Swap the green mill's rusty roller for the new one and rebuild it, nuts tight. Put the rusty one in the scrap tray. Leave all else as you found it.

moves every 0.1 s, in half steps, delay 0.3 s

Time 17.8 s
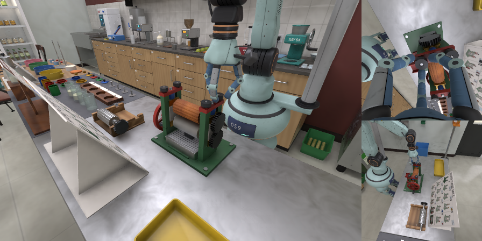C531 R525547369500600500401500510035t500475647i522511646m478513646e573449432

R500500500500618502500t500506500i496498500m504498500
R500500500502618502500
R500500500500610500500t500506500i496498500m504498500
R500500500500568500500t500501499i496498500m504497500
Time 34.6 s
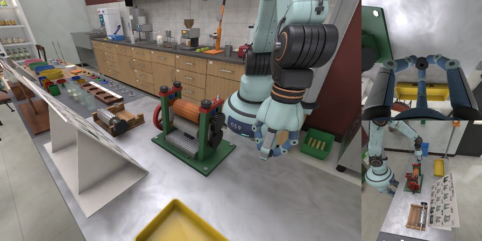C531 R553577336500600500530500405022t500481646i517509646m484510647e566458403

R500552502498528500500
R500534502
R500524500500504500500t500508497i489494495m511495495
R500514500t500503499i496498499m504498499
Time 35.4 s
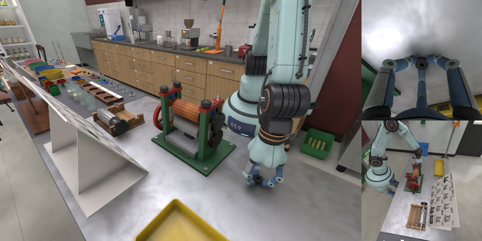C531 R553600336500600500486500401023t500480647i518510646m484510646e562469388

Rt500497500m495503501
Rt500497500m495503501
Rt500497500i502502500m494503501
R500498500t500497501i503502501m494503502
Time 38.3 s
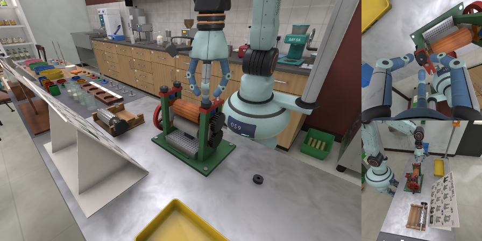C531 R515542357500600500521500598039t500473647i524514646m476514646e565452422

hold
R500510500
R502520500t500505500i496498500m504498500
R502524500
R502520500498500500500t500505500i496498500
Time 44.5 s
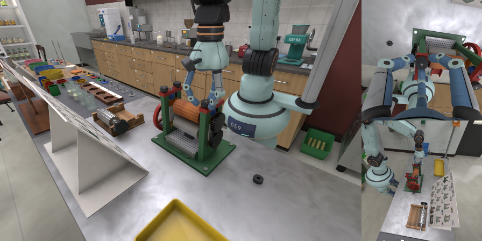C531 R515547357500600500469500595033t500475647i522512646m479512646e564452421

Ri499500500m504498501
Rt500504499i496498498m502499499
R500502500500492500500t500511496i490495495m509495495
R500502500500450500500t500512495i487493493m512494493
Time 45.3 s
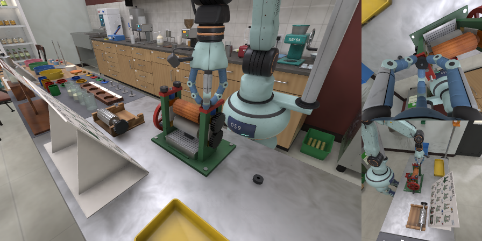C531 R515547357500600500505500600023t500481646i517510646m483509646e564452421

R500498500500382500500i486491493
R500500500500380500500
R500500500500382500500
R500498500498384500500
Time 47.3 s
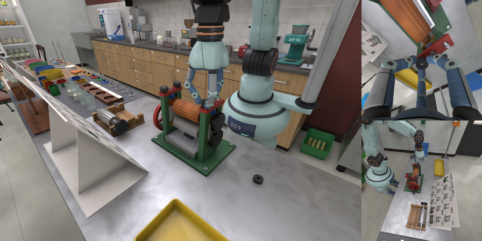C531 R515547357500600500596500472022t500481646i517510646m483509646e564452421

R500500500502570500500t500496500i504502500m497503500
R500500500502610500500
R500500500500618500500
R500500500500618500500t500499500i501501500
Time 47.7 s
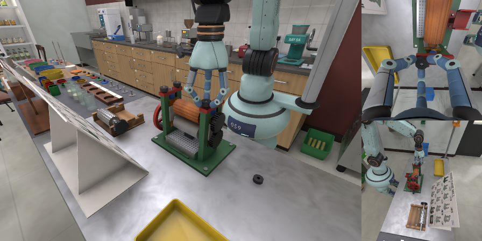C531 R515546357500600499596500529026t500478647i518510647m481510646e564452421

R500500500502620500500t500499500i501501500m499500500
R500500500502620500500
R500500500500620500500m499501500
R500500500500618500500
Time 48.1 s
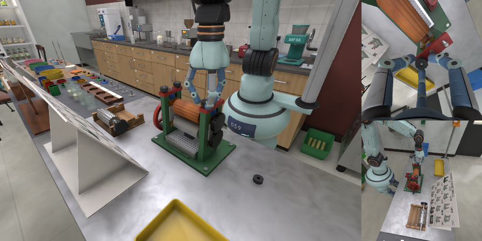C531 R515546357500600499585500447033t500476647i521512647m479512646e564452421

R500500500500620500500
R500502500502620500500
R500502500502618500500
R500500500500618500500
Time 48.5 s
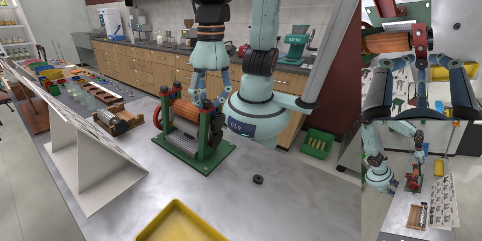C531 R515546357500600500511500401034t500475647i522513647m478513646e564452421

R500500500500618500500
R500500502500618500500t500498500
R500500500500620500500
R500500500500618500500
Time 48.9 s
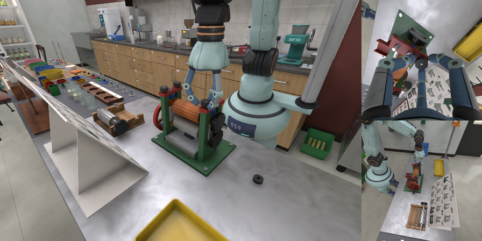C531 R515547357500600500428500430034t500476646i522513647m478513646e564452421

R500500500502620500500t500501500
R500500500502618500500t500501500
R500500500500618500500
R500500500500618500500
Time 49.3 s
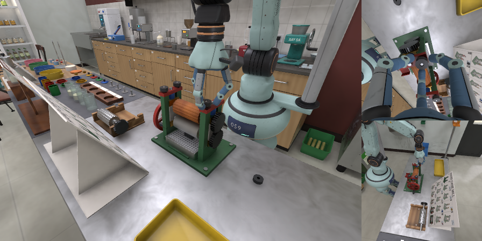C531 R515547357500600499401500513035t500474646i522513647m478513646e564452421

R500500500502618500500t500504500i495497500m504497500
R500500500502618500500
R500500500502610502500t500504500i495497500
R500500500500568502500t500504500i495497499m504498500
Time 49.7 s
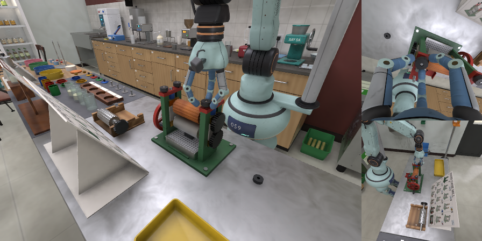C531 R515547357501600499448501586035t500475646i522513647m478513646e564452421

R502500500500524500500t500504500i499500499m502499500
Rt500501500i496498499m502498499
R500502500500500500500t500505497i491495496m507495496
Rt500509495i485492493m512492493
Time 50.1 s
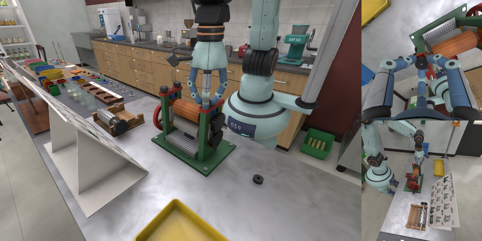C531 R515547357500600500519500598026t500479646i518510647m482511647e564452421

R500500500500492500500t500510495i485492492m513491493
R500500498500450500500m512492494
R500498498500406500500
R500498498498384500500i488491493
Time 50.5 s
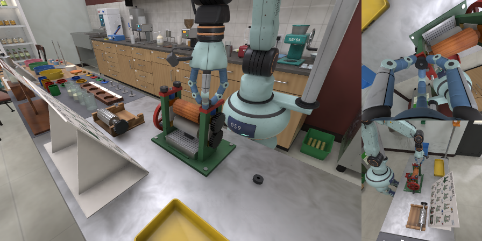C531 R515547357500600500521500598023t500480646i516509647m484510646e564452421

R502500500498380500500
R502498500498380500500
R502498500500382500500
R502500500500382500500
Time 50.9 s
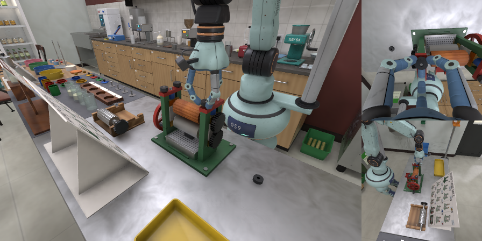C531 R515547357500600500463500593022t500480646i515510646m483510646e564452421

R502500500500380498500
R502498500500380498500
R502498500498380500500
R502500500498380500500
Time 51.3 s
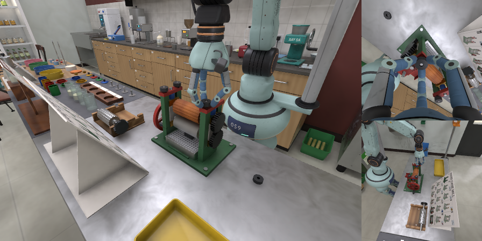C531 R515547357500600500404500529022t500480646i516510646m483510646e564452421

R502500502500384500500i488490493
R502498502500380500500
R500498502500382500500
R500500502500380500500
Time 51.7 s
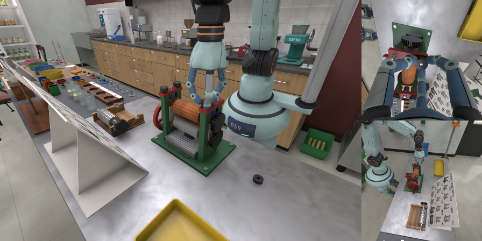C531 R515547357500600499418500443022t500480646i516510646m483510646e564452421

R500498502500382500500
R500498502500382498500
R500500502500384500500
R500500502500380500500
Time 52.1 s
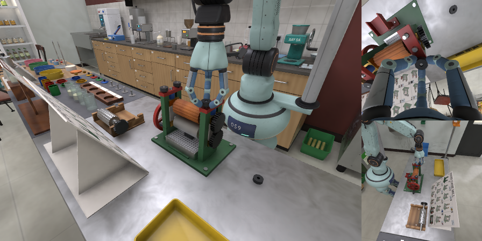C531 R515547357500600499494499400022t500480646i516510646m483510646e564452421

R500498502500382500500i489489493
R498498500500380500500
R498498500498380500500t500507497i491492495m509494495
R498500500498382500500t500503499i497498499m503498499
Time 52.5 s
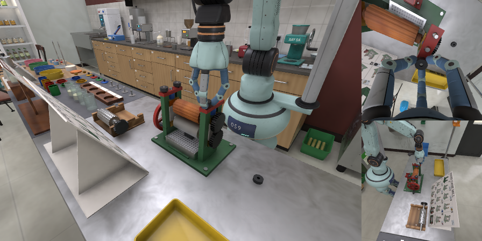C531 R515547357500600500573500432022t500480646i516510646m483510646e564452421

R498500500500398500500t500499500i500501500m499500500
R500500500500482500500t500497500i502502500m497501500
R500500500500570500500t500496500i503501500m497502500
R500500500500610500500
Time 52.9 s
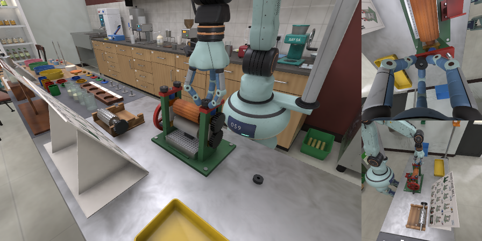C531 R515547357500600499599500516023t500480646i516510647m483510646e564452421

R500500500502620500500t500499500i503501500
R500500500502620500500t500499500i503501500m499501500
R500500500502618500500m499501500
R500500500500618500500
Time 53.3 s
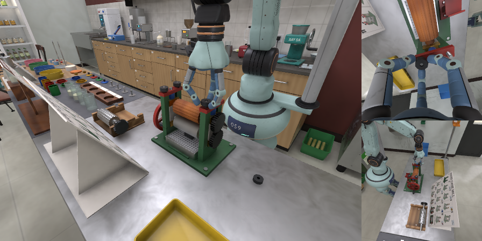C531 R515547357500600499599500488030t500476646i519512647m480512646e564452421

R500500500500620500500m499500500
R500500500502618500500t500499501
R500500500502618500500
R500500500500618500500
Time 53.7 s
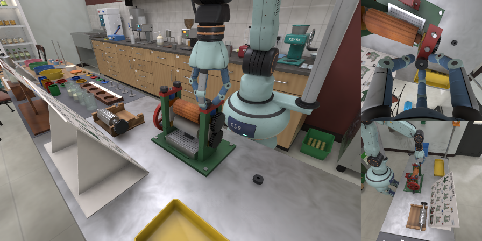C531 R515547357500600500552500414034t500475646i521513647m479513646e564452421

R500500500500618500500
R500500500500616500500
R500502500500618500500
R500502500502618500500
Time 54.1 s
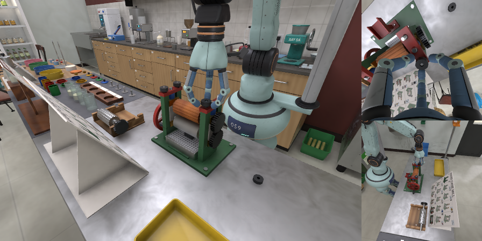C531 R515547357500600500465500406035t500474647i522513647m478512646e564452421

R500502500502620500500t500499500
R500500498500620500500
R500500500500620500500
R500500500500618500500
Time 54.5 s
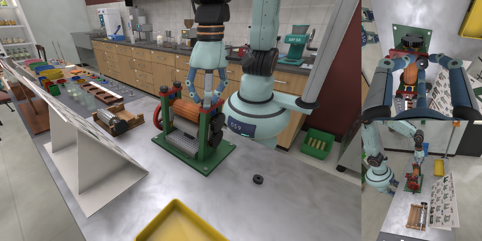C531 R515547357500600500405500468034t500475647i522513647m478512646e564452421

R500500500502620500500
R500500500502618500500
R500500500502620502500t500505500i495497500m504498500
R502500500500616502500
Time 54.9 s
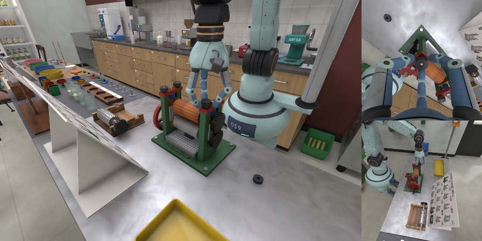C531 R515547357501600500416501555035t500474647i522513647m478512646e564452421

R502500500500612500500t500505500i495497500m504498500
R500500500500568500500t500505500i495497500m504498500
R498500500500524500500t500501499i499500499m504498500
R500500500500504500500t500502500i497499499m501499500
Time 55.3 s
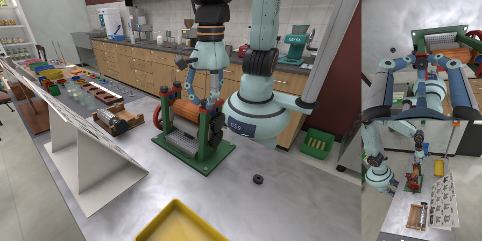C531 R515547357500600500491500600028t500478647i519511647m481511646e564452421

Rt500506498i492496496m506496497
Rt500509496i487494494m510494494
R500500500500492500500
R502500500500450500500m509494495
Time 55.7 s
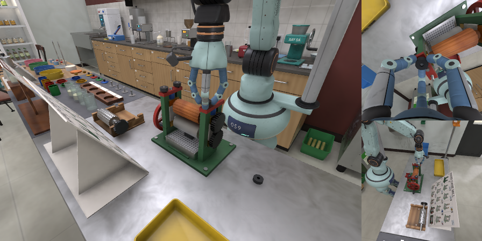C531 R515547357500600499521501598025t500479647i518509647m483510647e564452421

R502498500500404500500
R502498500500384500500t500508497m510495496
R502498500498380500500t500509497i487493494m512494495
R500498502498380500500t500510496i486492493m513493494
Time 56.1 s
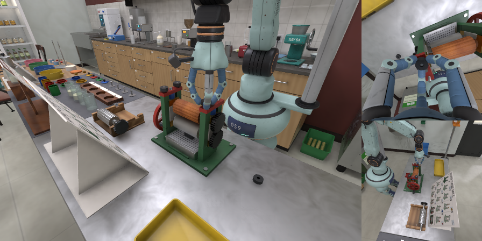C531 R515547357500600500496500600023t500481646i517509647m483509646e564452421

R500498502500382500500i485492493m514492493
R500498500500382500500t500511495
R500500500500380500500
R500500502498380500500m514493493
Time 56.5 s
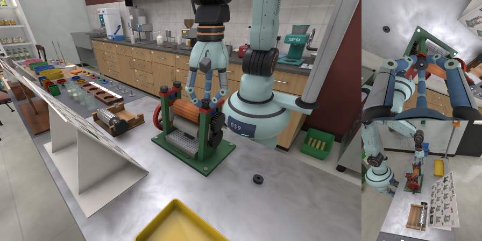C531 R515547357500600499419500559022t500481647i517509647m483509646e564452421

R500498502498382498500
R500498502500382500500
R500500500500380500500
R500498500500380500500
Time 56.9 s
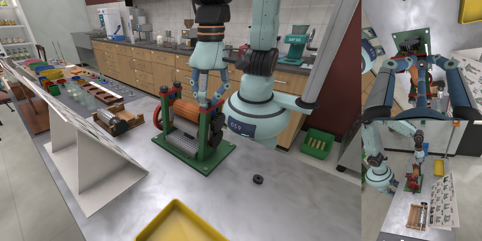C531 R515547357500600499404500474022t500481646i517509647m483510646e564452421

R500498500500380500500
R500500500500382500500
R500498500498380500500
R500498500498380500500
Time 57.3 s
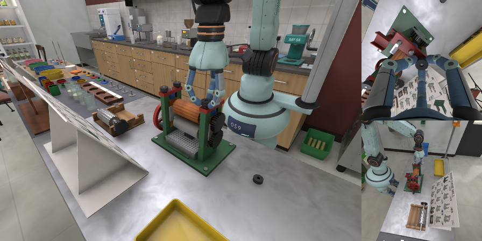C531 R515547357500600500460500408022t500481646i517509647m483510646e564452421

R500500500500382500500
R500498500500382500500
R500498500500382500500
R500500500500380500500
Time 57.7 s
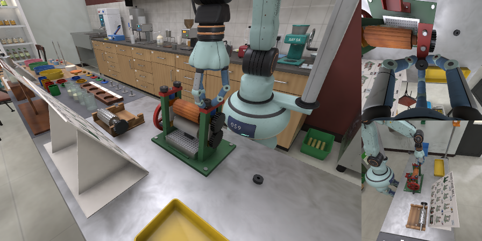C531 R515547357500600499548499412022t500481646i516509647m483509646e564452421

R500498498500380500500t500508497i489494495m511495495
R500498498498384500500t500503499i496498499m504498499
R500500500498398500500t500499500i501501500m499500500
R500500500500480500500t500497500i502502500m497501500
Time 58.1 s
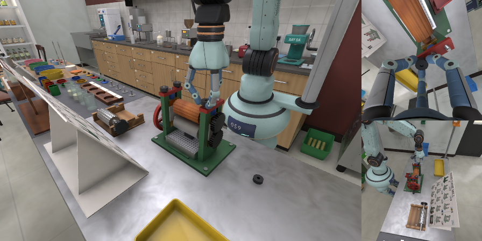C531 R515547357500600500598500483022t500481646i516509647m483509646e564452421

R500500500502570500500t500495499i504502499m496503499
R500500500502610500500t500495499i505504499m495503499
R502500500500618500500t500497500m497502500
R502500500500618500500i502502500
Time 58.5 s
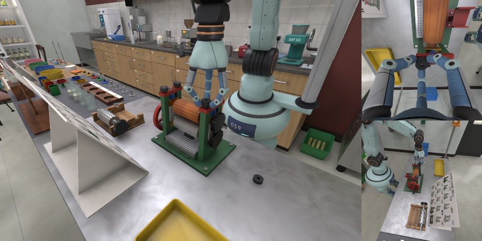C531 R515546357500600500598500521027t500478647i519510647m481510647e564452421

R500500500500620500500
R498500500502620500500i499500500
R500500500502620500500
R500500500500618500500
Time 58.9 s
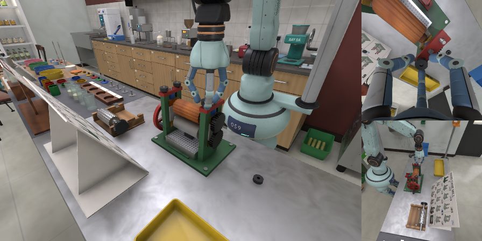C531 R515546357500600500578500437036t500474647i523513647m477513646e564452421

R500500500500620500500
R500500500500618500500
R500500500502620500500
R500500500502618500500
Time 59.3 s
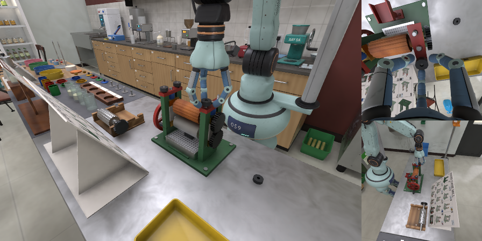C531 R515546357500600500499500400036t500474647i522513647m477513646e564452421

R500500500500616500500
R500500500500620500500
R500500500500620500500
R500500500500618500500
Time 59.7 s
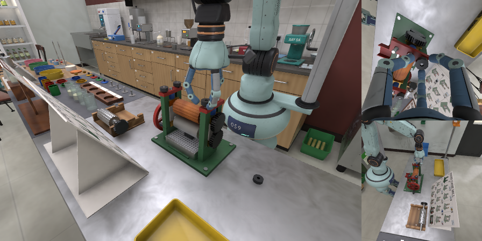C531 R515546357500600500421500438036t500474647i522513647m477513646e564452421

R500500500500618500500
R500500500502616500500
R500500500502616500500
R500500500500618500500
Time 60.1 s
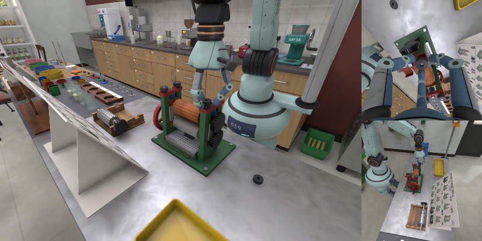C531 R515546357500600500403500525036t500474647i522513647m477513646e564452421

R500500500500618500500t500505500i496497500m504498500
R500500500502620500500
R500500500502610500500t500505500i496497500m504498500
R500500500500568500500t500505500i496497500m504498500
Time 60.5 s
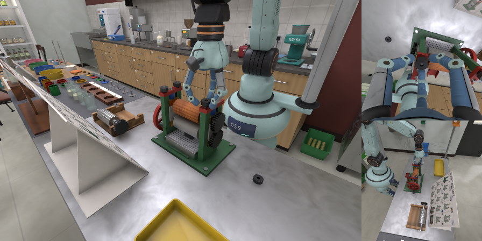C531 R515546357500600499458501591035t500475647i522513647m477513646e564452421

R500500500500524500500t500501500i496498500m504498500
Ri499500500m504497500
Rt500505498i494497497m504497498
R500500500500490500500t500510496i489494494m509495495
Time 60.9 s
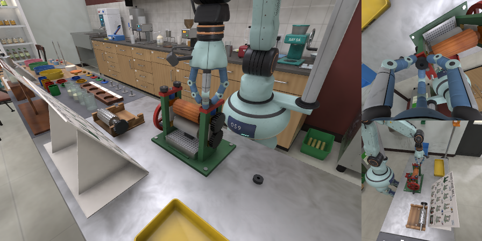C531 R515546357501600499521500598025t500480647i518510647m482511647e564452421

R500500500500450500500t500511495i487493493m511494493
R500500500500406500500m511494494
R500500500498386500500t500510495m512494494
R500498502498382500500t500511495i487491493m513494493
